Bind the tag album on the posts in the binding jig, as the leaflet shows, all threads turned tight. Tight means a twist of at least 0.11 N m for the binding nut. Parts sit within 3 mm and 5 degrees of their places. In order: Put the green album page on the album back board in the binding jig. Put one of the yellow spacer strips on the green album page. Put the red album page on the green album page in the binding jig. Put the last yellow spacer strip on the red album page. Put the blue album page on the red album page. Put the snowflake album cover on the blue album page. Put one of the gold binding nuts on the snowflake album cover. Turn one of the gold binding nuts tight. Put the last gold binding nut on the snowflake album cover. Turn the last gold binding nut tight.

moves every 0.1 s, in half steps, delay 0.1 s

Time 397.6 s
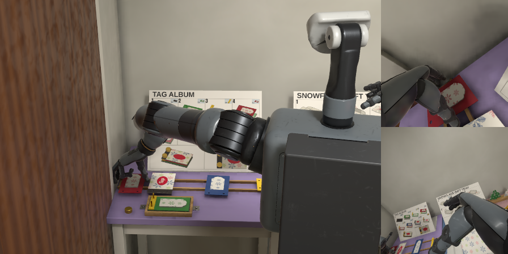C524 R626642607420551533539501592096t517487622i529606623m506607625r482607621e686680512 L447740663499600501600501494094t517509623i529399625m506398624r487460566e480647585

hold
L500502500t500501500
Lt500502500
Lt500501500m500499500
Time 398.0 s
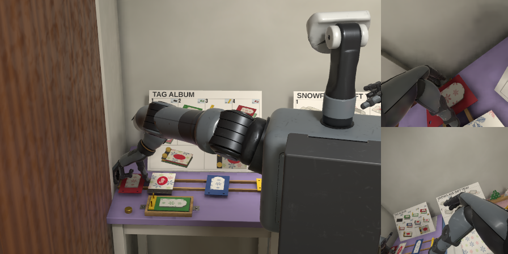C524 R626642607420551533539501592096t517487622i529606623m506607625r482607621e686680512 L447741663499600501600501494094t516509623i529399625m506399625r487460566e481647585

Lt500499500
hold
Lt501496501i500502500m500503500
L496504499t501491501i499507500m500509500
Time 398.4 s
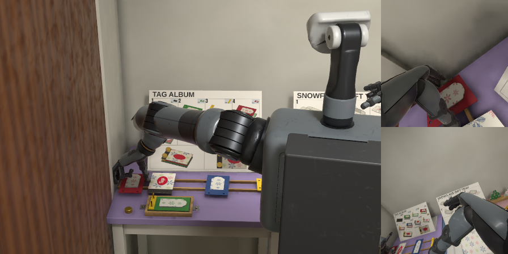C524 R626642607420551533539501592096t517487622i529606623m506607625r482607621e686680512 L447740663500600501600500494095t516510623i528399625m506399625r487460566e480647585

L493502500t501485501i499510500m500512500
L491502499t500484501i499510499m500511500
L492502502t500492500i499507499m500505500
L493500500500500500500t500498500i500498500m500501500
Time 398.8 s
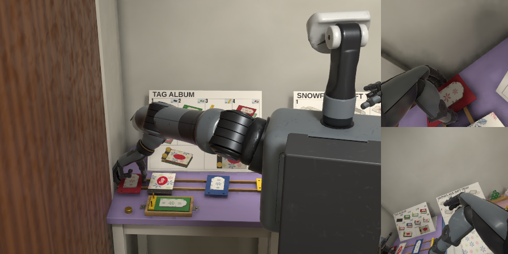C524 R626642607421551533539501592096t517487622i529606623m506607625r482607621e686680512 L446741663500600501600500494073t517500623i527410625m506410625r487460566e481648585

Lt501493501i500498501m500501500r500500499
Lt501490501i500499501m500502500r500500497
Li500502500
Li500503500r500500497
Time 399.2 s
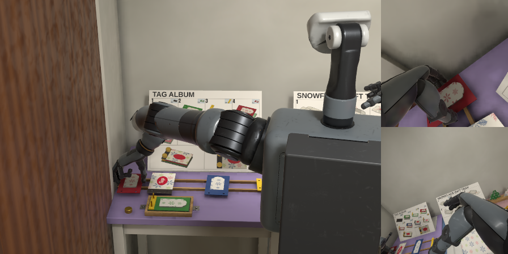C524 R626642607420551534539501592096t517487622i529606623m506607625r482607621e686680512 L446741664500600501600500494072t517498624i528409625m506410625r487460564e481648585

Lr500500497
L496498499t500492500m500503499
L496482499500502500500r500499498
L497462498500506500500t500493500i500502500m500503499r500499498
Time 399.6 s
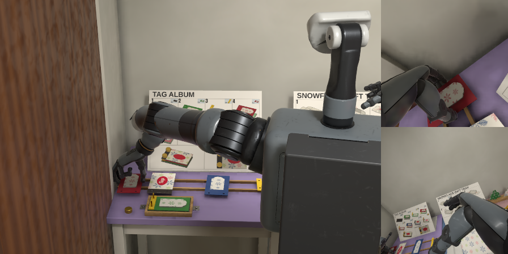C524 R626642608420551533539501592096t517487622i529606623m506607625r482607621e686680512 L445739663500600501600500493064t517492624i527411625m506414624r487459561e480646584

L508452488500518500500t500494500i500504500m500503500
L521452476499532502500t500493500i500505500m500504500r500499498
L529470471499534502500t500493500i500505500m500505500
L518490484500520500500t500504500i500501499m500498500r500501506
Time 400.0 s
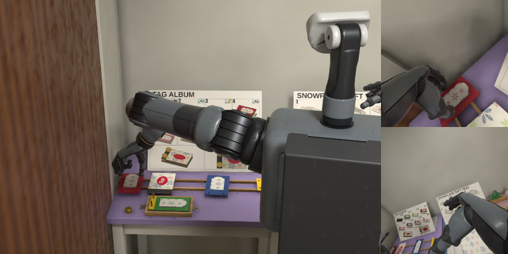C524 R626642607420551533539501592096t517487622i529606623m506607625r482607621e686680512 L449730659499600501597501475052t517485624i527415625m506418624r487458559e470635577

Lr500501506
hold
L498504503500496500500t500505500i500498500m500497500r500500503
L493510510500486500500t500508500i501493500m500493500
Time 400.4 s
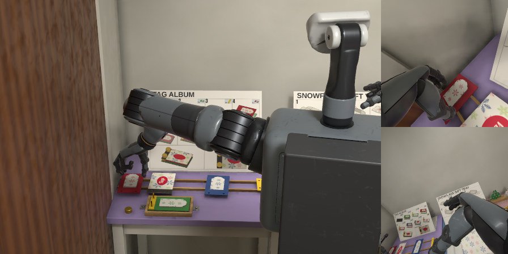C524 R626642608420551533539501592096t517487622i529606623m506607625r482607621e686680512 L449731659499600501596501473060t517491624i527415624m506415624r487459565e470635576

L490518515500476500500t500513500i501488500m500488500
L489520517498474499500t500516499i501485500m500484500
L490518515498478499500i501491501
L492514512500484500500t500507499
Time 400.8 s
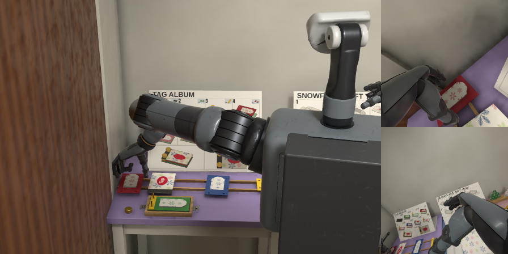C524 R626642608421551533539501592096t517487622i529606623m506607625r482607621e686680512 L447735663500600500600500490092t517507623i529399625m506399624r487459566e476642582

L494510505500488500500i500498500m500498500
hold
R498500499
R497500501 Lm500499500
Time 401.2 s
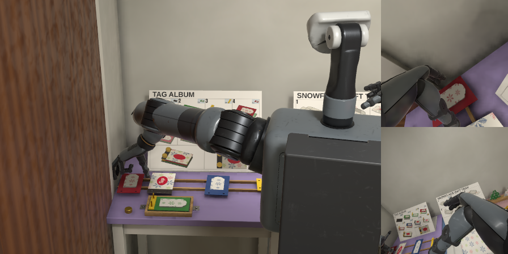C524 R626642607421551534539501592096t517487622i529606623m506607625r482607621e686680512 L447736663500600500600500496096t517510623i529397625m506398625r487459566e479645584

hold
L496502499
L493508500m500499500
L491516499502500501500
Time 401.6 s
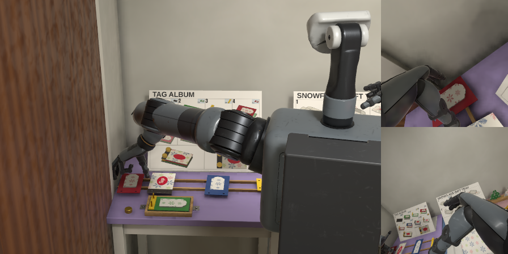C524 R626642607420551534539501592096t517487622i529606623m506607625r482607621e686680512 L447736663499600500600501496096t517510623i529397625m506398625r487459566e480645585

L489520498
L488520499501500498500m500498499
L489520498m500497499
L489518498
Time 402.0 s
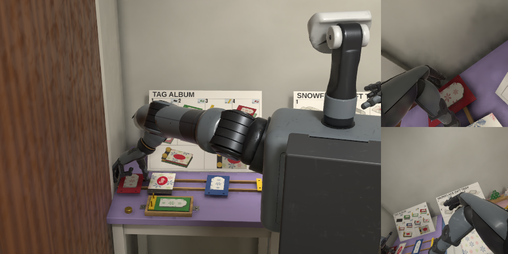C524 R626642607420550534539501592096t517487622i529606623m506607625r482607621e686680512 L446740664498600501600502496095t517510623i529397625m506399625r487459566e481648585

L489514498m500496499
L489512498
Lm500496499
Lm500496499
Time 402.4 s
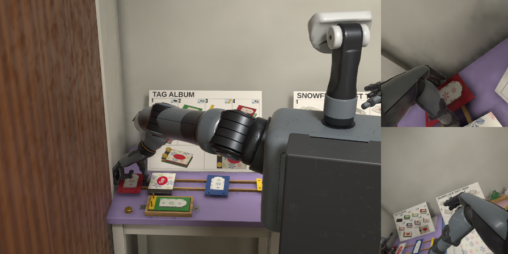C524 R626642607420550534539501592096t517487622i529606623m506607625r482607621e686680512 L446742664498600501600502496096t517510623i529397625m506398625r487459566e482649586

Lm500495499
hold
L487504498t500493501i500503500m500502499
L482502498t500487501i499509500m500508499
L479502498t500486501i499511500m500511500
L478504497t500490500m500510500
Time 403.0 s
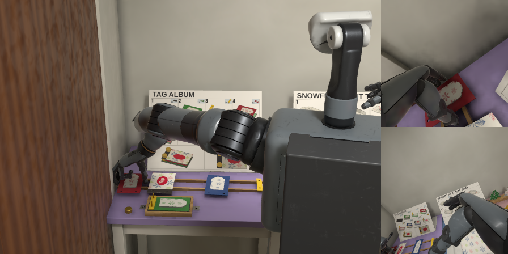C524 R627642607420550534539501592096t517487622i529606623m506607625r482607621e686680512 L446741664497600501600503496077t517500624i528406626m506407625r487459566e482649586

L478506497t500500499i500498500m500500499
Lt500495501i501495500m500500499r500500499
Lt500489501i500498500m500500499r500500497
Lt500490501i500501500m500501499
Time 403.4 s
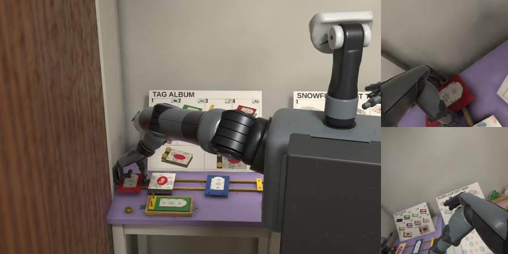C524 R627642607420550534539501592096t517487622i529606623m506607625r482607621e686680512 L445741664497600501600503496078t517501623i528404625m506410625r487459565e483649586

L481506496t500489501i500503500m500503499r500500497
Lm500503499r500500497
hold
L481500496t500488501i500501500m500503499r500500497
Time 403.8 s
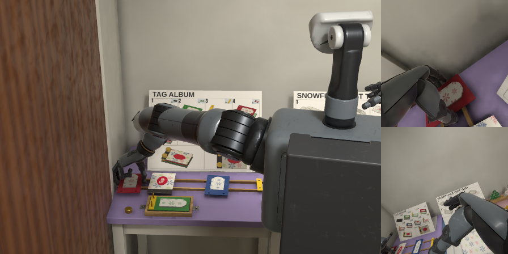C524 R627642607420550534539501592096t517487622i529606623m506607625r482607621e686680512 L445741664497600501600503496076t517501623i528407625m506410625r487459562e483649586

L481482496499502494500t500487501m500504499r500500497
L483460493498508496500
L493444486499522497500t500491500i500501500r500499498
L510444475501536498500t500494499i500505500m500498499
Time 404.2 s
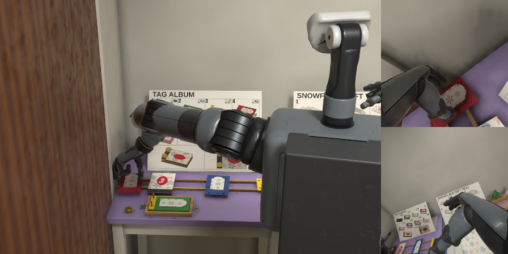C524 R626643608420551533539501592096t517487622i529606623m506607625r482607621e686680512 L445735663499600501599501489060t517489624i528407625m506419625r487459559e476642582

R501498496 L533464462500548500500t500494499i500506500m500499499r500499499
L545486458498552499500t500492500i500506500m500503500r500499499
R503500499 L531498475498532499500t500505500m500498501r500501507
Lr500500507
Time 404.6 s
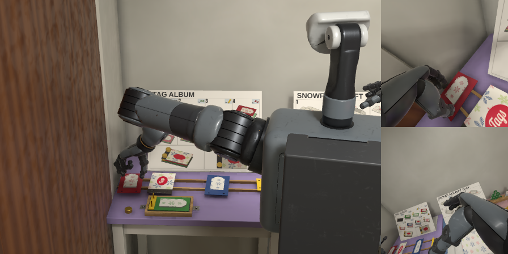C524 R626642607420551533539501592096t517487622i529606623m506607625r482607621e686680512 L451730655499600501591502459051t517483624i527414625m506418624r487458559e466631572

L505502503
Lr500501504
L498500499
R498500499 L495498497
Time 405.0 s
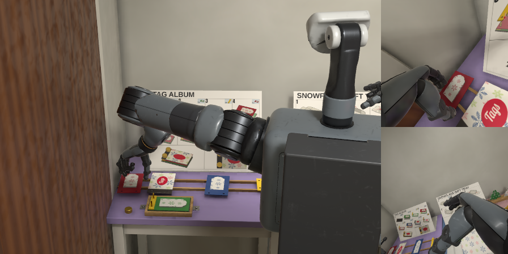C524 R626642607420551533539501592096t517487622i529606623m506607625r482607621e686680512 L452731656499600501591501459060t517491624i527414625m506415625r487460566e466632572

hold
hold
L493496510t500503500i500498500m500497500
L485492521500498500500t500509500i501493500m500492500
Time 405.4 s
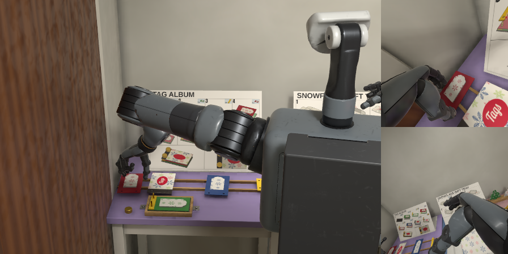C524 R626642607421551533539501592096t517487622i529606623m506607625r482607621e686680512 L451730656499600501591501459061t517491624i527414625m506415625r487460567e466632572

L483492525500486500500t500514500i501487500m500487500
L484498523500472500500t500516499i501486499m500485499
L488504521498462499500
L490510518498458499500m500494500
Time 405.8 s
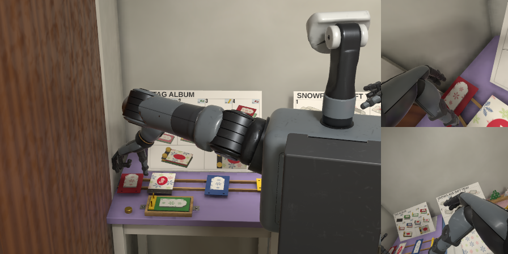C524 R626642607421551533539501592096t517487622i529606623m506607625r482607621e686680512 L447730661500600500597500476092t517508623i529399625m506399624r487460567e471636578

L492516512500462500500i500498500m500498500
L495520507500470500500
L496524502499482502500
L498524499m500499500
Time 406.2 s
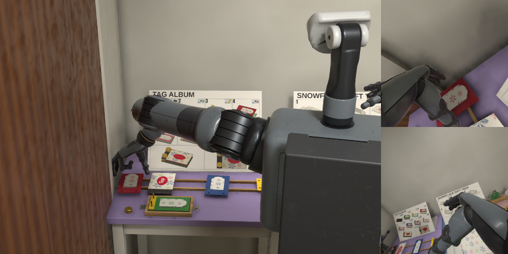C524 R626642607421551534539501592096t517487622i529606623m506607625r482607621e686680512 L447734663499600499600501498096t517510623i529397625m506398625r487460567e479644584

L498516499500500500500
hold
Lm500499500
hold
L498500499
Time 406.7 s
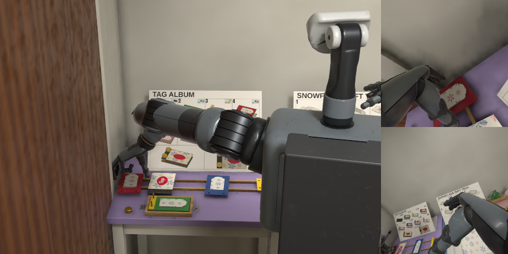C524 R626642607421551533539501592096t517487622i529606623m506607625r482607621e686680512 L447736663499600499600501498096t517510623i529397625m506397625r487460567e480645585

L496506499
L493514500
L490518500
L490522500501502498500m500498499
L490522500
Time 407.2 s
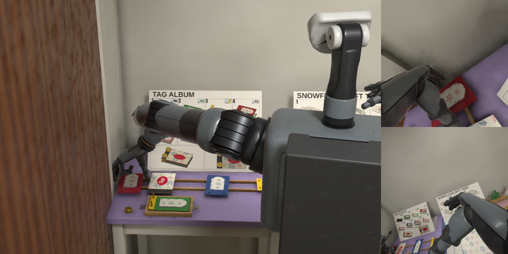C524 R627642607420550534539501592096t517487622i529606623m506607625r482607621e686680512 L446738664499600499600501498095t517510623i529397625m506398625r487460567e482648586

L491520499501500498500
L489516498m500496499
L488512497
hold
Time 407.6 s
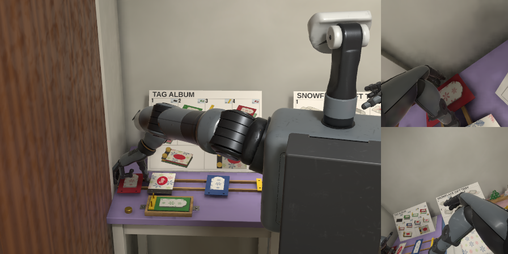C524 R627642607420550534539501592096t517487622i529606623m506607625r482607621e686680512 L446741664498600500600502498095t517510623i529397625m506398625r487460567e483650586

Lm500496498
hold
Lm500495498
L488504497t500494501i500503500m500500499
L488494497i500505500m500504500
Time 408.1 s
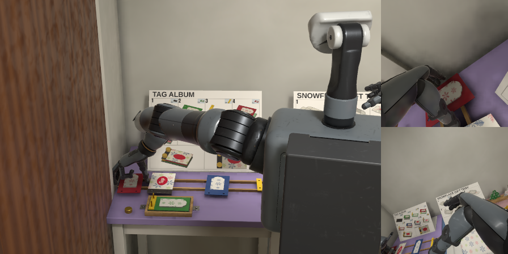C524 R627642607420550534539501592096t517487622i529606623m506607625r482607621e686680512 L446741664497600500600503498094t517509623i529398625m506399624r487460567e483650586

L488484497i500505500
L491478496t500496501i500501500
L492474497t500499500i500501500
L494478498m500495499
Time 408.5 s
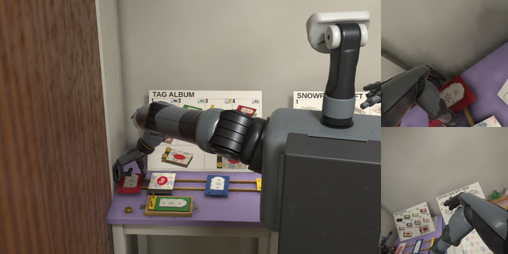C524 R626642608420551533539501592096t517487622i529606623m506607625r482607621e686680512 L446738663499600500600501498082t517503624i528402625m506407625r487460567e481647585

L493484500m500494499
L493492500m500493499
R498500499 Lt500501500m500492499
Lm500492498
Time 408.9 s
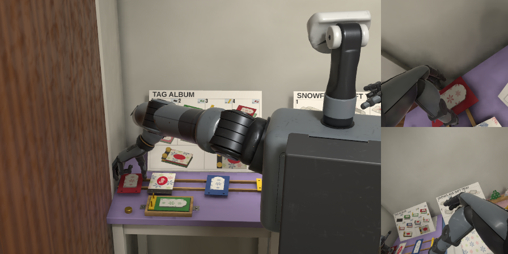C524 R626642607420551533539501592096t517487622i529606623m506607625r482607621e686680512 L446737663499600500600501499082t517503624i528403625m506406626r487460567e480646585

L494496498m500492498
Lm500492498
R497500501 L491496499
Lt500503500i500497500m500490498
Lt500506499i500496500m500486497
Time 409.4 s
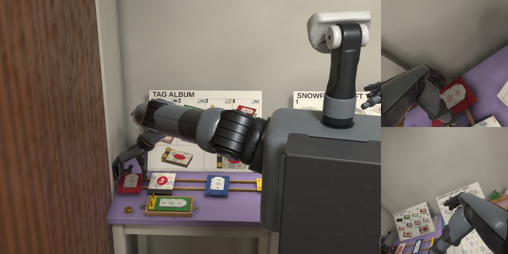C524 R626643607420551533539501592096t517487622i529606623m506607625r482607621e686680512 L446736664499600500600501498085t517505624i528403625m506403625r487460567e480645585

L494494498t500505499m500485497
L494494498i500497500m500486497
L494494498
hold
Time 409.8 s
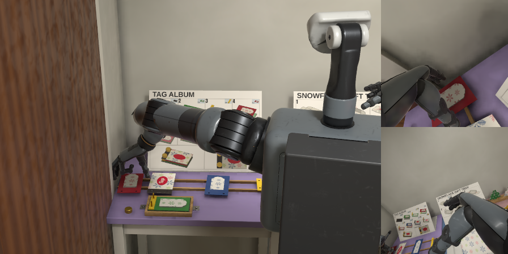C524 R626643607420551533539501592096t517487622i529606623m506607625r482607621e686680512 L447736664499600500600501498096t517509623i529397625m506395624r487460567e480645585

R498498499
Lm500493498
hold
Lm500494498
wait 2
L488502497m500495498
L485510497
L482516498m500495499
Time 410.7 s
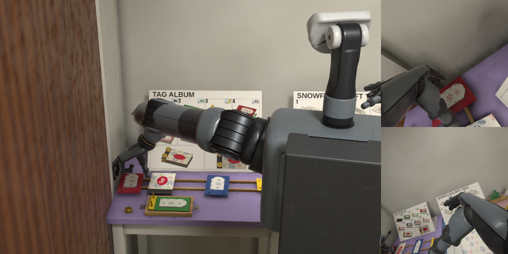C524 R626642607420550533539501592096t517487622i529606623m506607625r482607621e686680512 L447736664499600500600501498096t517509623i529398625m506395624r487460567e480646585

L481522496m500495499
L481524496m500495499
L482522498m500495499
R492500502 L482518495
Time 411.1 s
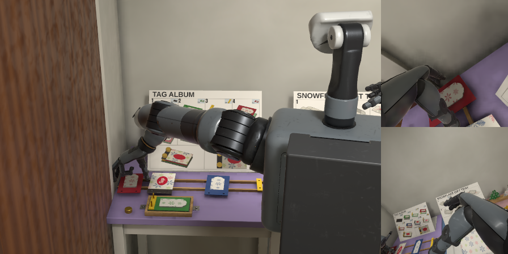C524 R627642607420550534539501592096t517487622i529606623m506607625r482607621e686680512 L446739664498600500600502498096t517509623i529398625m506397625r487460567e483648586

L482514495
L482510495
hold
Lm500494498
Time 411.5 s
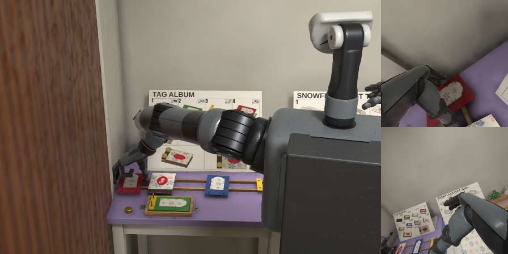C524 R627643607420550534539501592096t517487622i529606623m506607625r482607621e686680512 L446741664497600500600503498095t517509623i529398625m506398625r487460567e483649586

hold
Lt500494501i500502500m500499499
L482498495i500504500m500504500
L482486495i500504500m500504500
R496498499 L486480495i500499500m500499499
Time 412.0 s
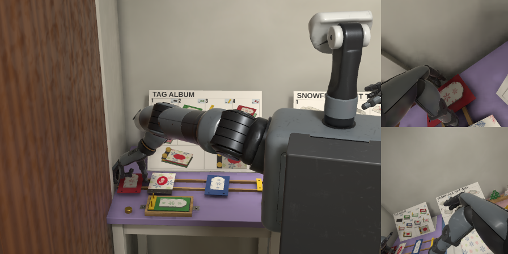C524 R626643608420551533539501592096t517487622i529606623m506607625r482607621e686680512 L446740664498600500600502498084t517504624i528402625m506406626r487460567e482648586

L489478495t500493501i500502501m500498499r500500499
L489476495t500500499i500502500m500494499r500499500
L488480497m500493498r500499500
Lt500504499i500500499m500491498r500500501
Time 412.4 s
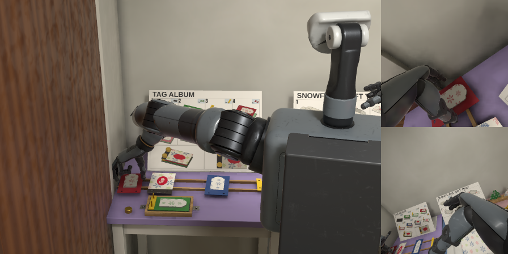C524 R626643607420550533539501592096t517487622i529606623m506607625r482607621e686680512 L445736663499600500600501498079t517502624i528404625m506408626r487459566e480645584

L490494500t500502500i500500499m500490497
hold
Lm500489497
Lt500501500i500498500m500488497
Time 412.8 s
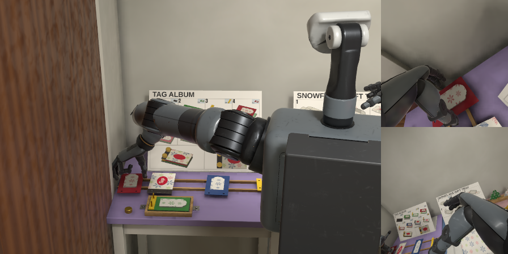C524 R626643607420551533539501592096t517487622i529606623m506607625r482607621e686680512 L446736663499600500600501499082t517504623i528404624m506407625r487460567e480645585

L488494497t500506500i500496501m500482497
L488494497m500481497
L488494497m500482497
L489492498i500498500m500485496
